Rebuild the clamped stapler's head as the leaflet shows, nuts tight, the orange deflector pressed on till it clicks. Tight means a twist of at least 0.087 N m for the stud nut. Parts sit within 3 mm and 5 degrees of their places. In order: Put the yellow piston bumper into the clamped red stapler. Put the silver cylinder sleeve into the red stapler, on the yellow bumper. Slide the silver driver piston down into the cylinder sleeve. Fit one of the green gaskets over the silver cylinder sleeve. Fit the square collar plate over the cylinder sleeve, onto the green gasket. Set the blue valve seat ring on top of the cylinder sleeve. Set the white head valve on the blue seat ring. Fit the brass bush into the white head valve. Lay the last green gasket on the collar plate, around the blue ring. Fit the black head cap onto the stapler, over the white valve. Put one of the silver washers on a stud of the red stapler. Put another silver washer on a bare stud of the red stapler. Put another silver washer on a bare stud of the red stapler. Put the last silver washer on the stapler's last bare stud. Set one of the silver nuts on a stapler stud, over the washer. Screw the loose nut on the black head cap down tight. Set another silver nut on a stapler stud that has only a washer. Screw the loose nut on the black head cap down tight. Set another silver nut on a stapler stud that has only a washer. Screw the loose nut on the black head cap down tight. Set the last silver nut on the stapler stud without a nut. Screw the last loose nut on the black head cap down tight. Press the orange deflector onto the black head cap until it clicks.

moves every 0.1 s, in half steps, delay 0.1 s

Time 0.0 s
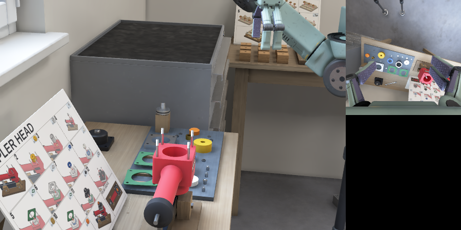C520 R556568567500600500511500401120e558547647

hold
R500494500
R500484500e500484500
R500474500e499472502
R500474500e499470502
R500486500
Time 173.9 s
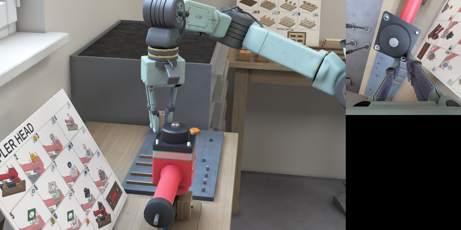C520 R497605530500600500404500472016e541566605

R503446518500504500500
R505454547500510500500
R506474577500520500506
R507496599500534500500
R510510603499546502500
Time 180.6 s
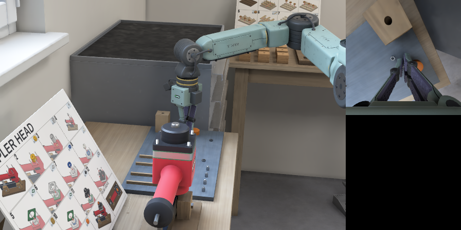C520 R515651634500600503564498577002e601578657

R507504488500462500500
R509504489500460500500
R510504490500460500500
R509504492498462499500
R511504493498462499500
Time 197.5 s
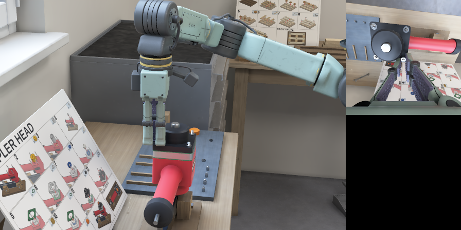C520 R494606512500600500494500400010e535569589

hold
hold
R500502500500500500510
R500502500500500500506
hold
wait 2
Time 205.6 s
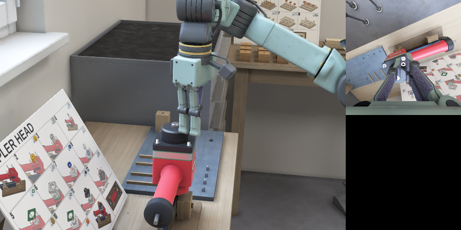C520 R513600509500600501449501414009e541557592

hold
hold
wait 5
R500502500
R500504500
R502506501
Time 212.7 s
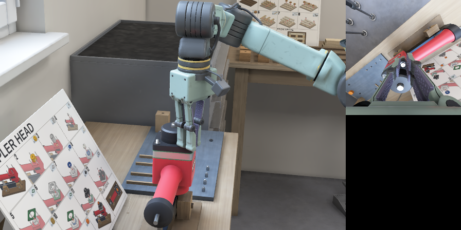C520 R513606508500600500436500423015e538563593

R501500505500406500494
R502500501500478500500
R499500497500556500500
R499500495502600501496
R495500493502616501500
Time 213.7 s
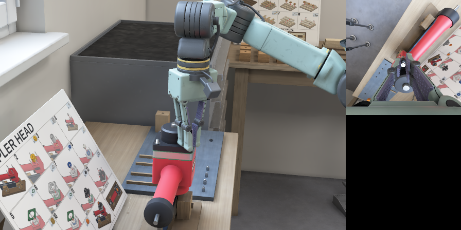C520 R513606508500600500414500449015e539560593

R505498507500388500500
R503500506500388500500
R501500505500404500494
R501500503500478500500
R499500497501554498500
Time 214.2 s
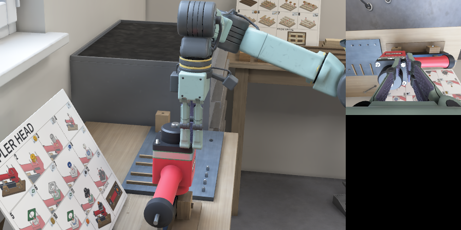C520 R513605509500600499488499401015e537567594

R499500495503602499500
R497500494502616501497
R494500494500612500497
R496500495500592500505
R498500499499520502500
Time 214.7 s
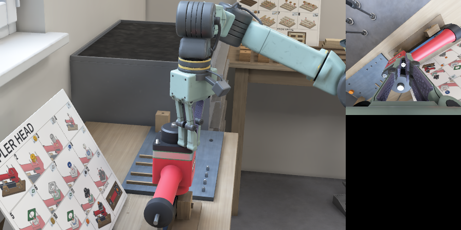C520 R513606508500600500423500437010e539561593

R502500501499444502500
R504500505500400500500
R506500506500388500500
R503500506500388500500
R502500508500398500500
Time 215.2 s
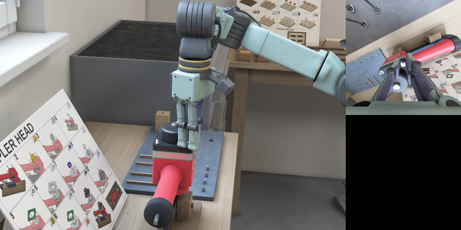C520 R513606509500600500454500411015e538565593

R500500504500434500500
hold
hold
hold
R502500497500542500493
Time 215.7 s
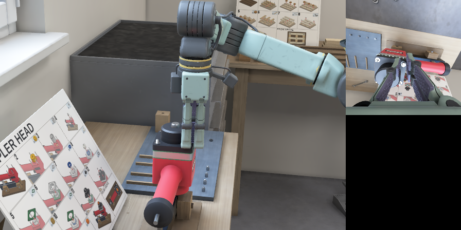C520 R513606510500600500501500400015e536568594

R501500494500584500500
R500498493500606500500
R497500494500614500500
R496498495500610500500
R495498497500594500504
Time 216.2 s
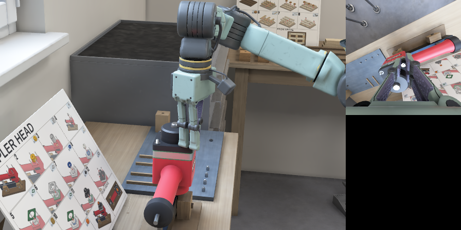C520 R513606508500600500437500422011e538563593

R498498499500522500500
R503498502500444500500
R504498505500400500500
R505498507500388500500
R503498506500390500500
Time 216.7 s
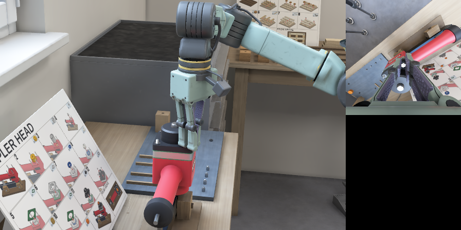C520 R513606508500600500437500422011e538563593

R501502505500408500494
R500502500500478500500
R499500497500554500500
R499500495500600500500
R497498494500614500496e513462498
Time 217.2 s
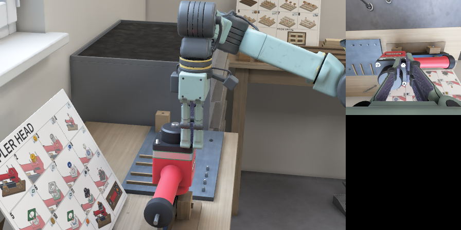C520 R514606509500600500473500404011e537567593

R494498494500614500496
R495498497500594500510
R498498499500520500504
R503498502499442502500
R506502506499398502500
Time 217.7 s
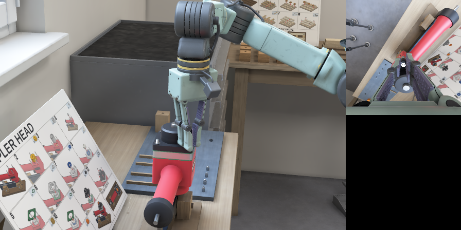C520 R513605508500600500414500449015e539560593

R505500507500386500500
R503500506500390500500
R501500505500408500494
R499500502502480501500
R499500497503556499500
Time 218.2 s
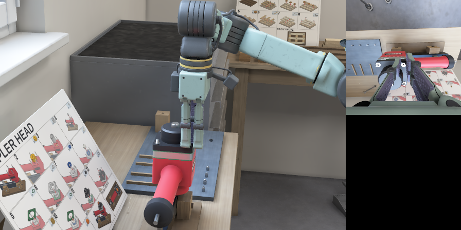C520 R514605509500600499488499401012e537568594

R499500495500600500495
R497500494500614500500
R494500494500612500500
R495500497500594500510
R498500499500522500504
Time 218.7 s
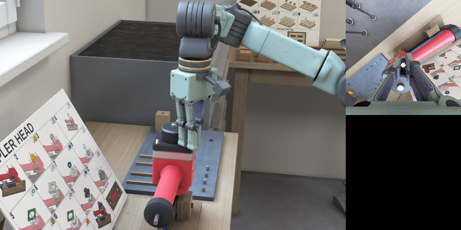C520 R513605508500600500423500437011e539562593

R503500502500444500500
R505500503500398500500
R505500507500386500500
R503500506500388500500
R501502505500404500493
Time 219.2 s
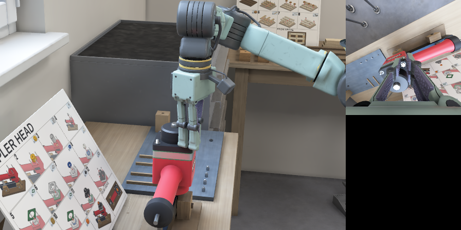C520 R513605509500600500453500411015e537565593

R500500500500480500500
R499500497500556500500
R499500495500600500500
R497500494500614500500
R494500494500612500500
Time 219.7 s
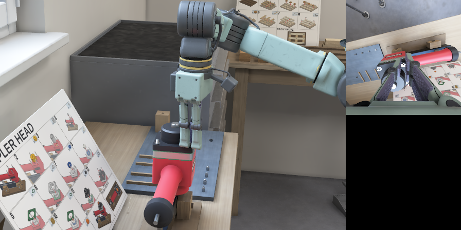C520 R513606509500600500454500411010e537565594

R495500497500596500505
R498500499500524500500
R503500502500444500500
R504498505500398500500
R505500507502384501500
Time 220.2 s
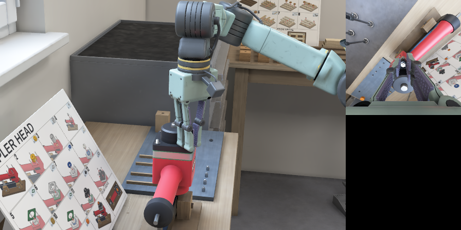C520 R513606508500600500422500437015e538562593

R503500506502390501500
R501500505500408500493
R502500501500478500500
R499500497500554500500
R499500495500600500500
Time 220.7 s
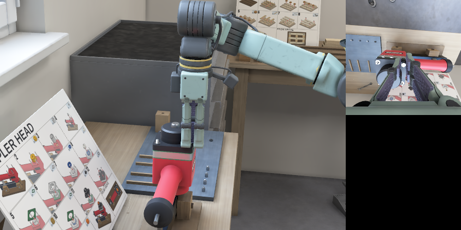C520 R514605509500600500487500401011e536568594

R497500494500614500500e513462498
R494500494500614500497
R495500497500596500505
R498500499500522500500
R503500502500444500500
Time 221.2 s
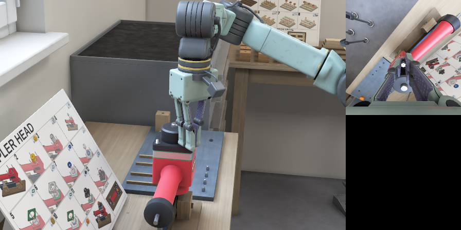C520 R513606508500600500414500449011e539560593

R504500505500398500500
R505500507500386500500
R503500506500388500500
R501500505500406500493
R500500500500478500500
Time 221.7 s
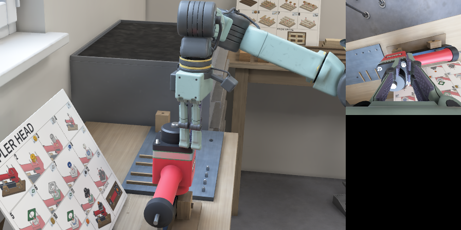C520 R514605509500600500472500404015e537566594

R500500496500556500500
R499500495502600501500
R497500494500614500500
R494500494500612500497
R495500497500594500505
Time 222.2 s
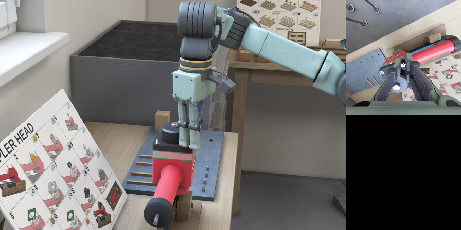C520 R513606508500600500437500422010e538563593

R498500499500522500500
R502498504500444500500
R504500505500400500500
R505500507500388500500
R503500506500388500500
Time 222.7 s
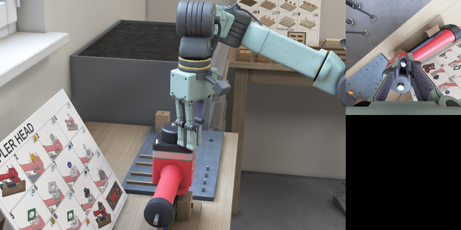C520 R513605508500600500437500423015e538563593

R501500505500398500500e498512503
R501500503500434500500
R501500503
hold
hold
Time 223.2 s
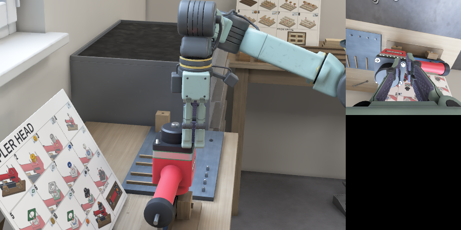C520 R514605510500600500501500400015e537567594

R499500497500542500493
R500500493500584500500
R498500492500608500500
R497500494500612500500
R494500494500612500500e514462496
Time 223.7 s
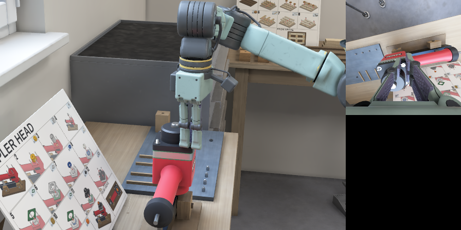C520 R513606509500600500455500411011e538563594

R495500497500594500505
R498500499500522500500
R503498502500444500500
R504500505500400500500
R505500507499386502500
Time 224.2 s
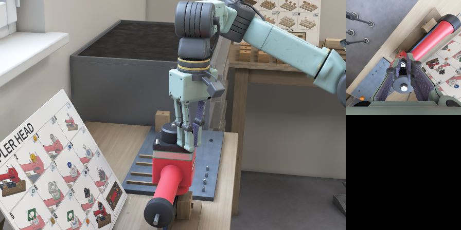C520 R513605508500600500423500437015e540559593

R503500506499388502500
R501500505500406500493
R502502501503478499500
R498500496502554501500
R497500494500602500500
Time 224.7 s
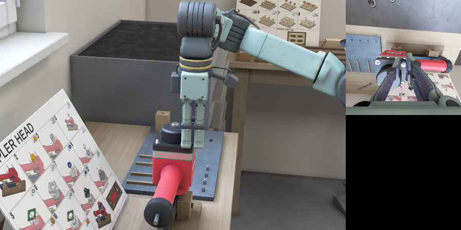C520 R514606509500600500488500401012e537566594

R497498494500612500500
R496498495500614500497
R496498495500594500505
R498498499500522500500
R503498502500446500500
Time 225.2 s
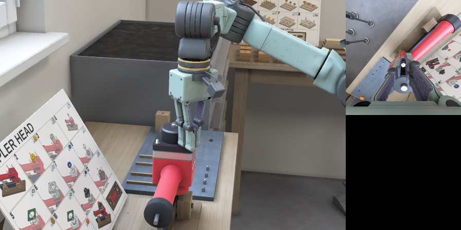C520 R513606508500600500414500449010e540559593

R506502506499398502500
R503502506499384502500
R502500508500386500500
R501500505500408500493
R502502501500478500500
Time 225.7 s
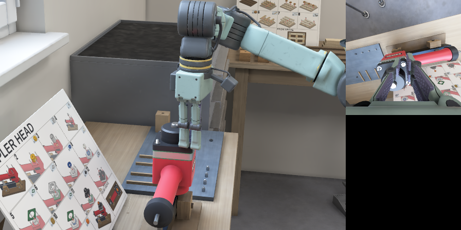C520 R513605509500600500472500404015e538565594

R500500496500556500500
R499500495501602498500e512464495
R497500494501616498500
R494500494500612500497
R495498497500592500505
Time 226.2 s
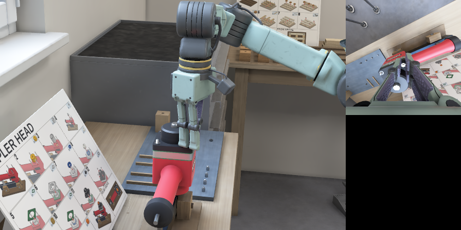C520 R513606508500600500436500423010e539561593

R498498499500522500500
R503500502500446500500
R505500503500400500500
R505500507500386500500
R503500506499388502500
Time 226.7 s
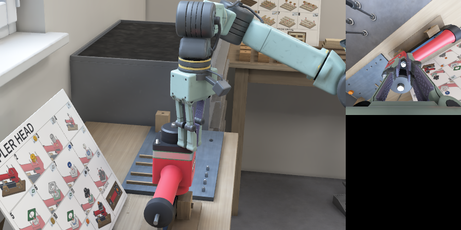C520 R513606508500600500437500422015e539561593

R500502507499406502493
R499502502502478501500
R500500496503556499500
R499500495501602498500
R497498494500614500500
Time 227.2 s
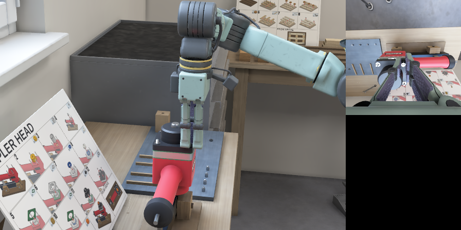C520 R513606509500600500473500404010e538565594

R497498494500612500497
R496498495500596500505
R498498499500522500500
R503498502499444502500
R505500503499398502500
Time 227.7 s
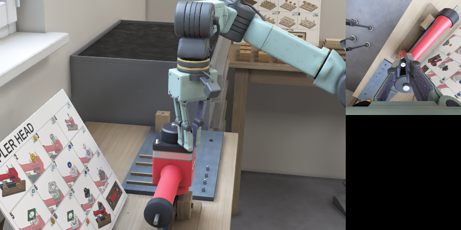C520 R513605508500600500414500449014e540559593

R503502506500386500500
R502502508500390500500
R503500506500408500493
R502500501500478500500
R500500496502554501500
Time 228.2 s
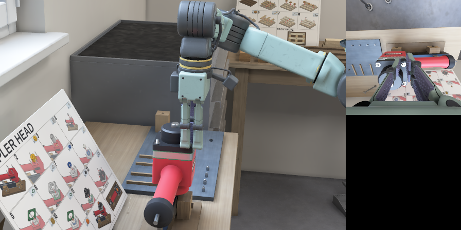C520 R514606509500600499488499401015e537567594

R497500494503600499500e512464495
R495500493500614500500
R494500494500614500497
R495500497500594500505
R498500499500522500500
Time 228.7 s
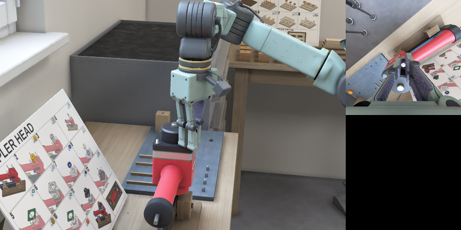C520 R513606508500600500423500436010e539560593

R502500504499444502500
R506500506499398502500
R505500507500386500500
R503500506500388500500
R501500505500406500493
